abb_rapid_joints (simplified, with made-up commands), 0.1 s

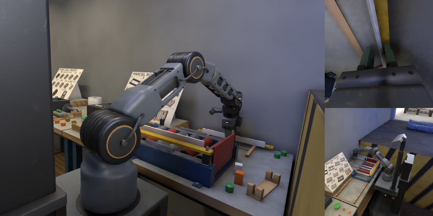R joints 11 48 67 5 48 -103, 687 -106 43, 31 0 -95, 95 0 31, 30. Torso joints 434. Base. Camera -223 -362 299, 79 59 -17, 60 -80 6
MoveAbsJ [10.6,48.2,66.5,4.5,47.5,-103.0], v10, fine, tool0;
g_MoveTo 29.6;
Set_torso [434.0];
Set_base [0.0,0.0,0.0];

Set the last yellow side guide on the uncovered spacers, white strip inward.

MoveAbsJ [10.5,49.4,65.9,4.6,47.1,-103.0], v80, fine, tool0;
g_MoveTo 0.0;
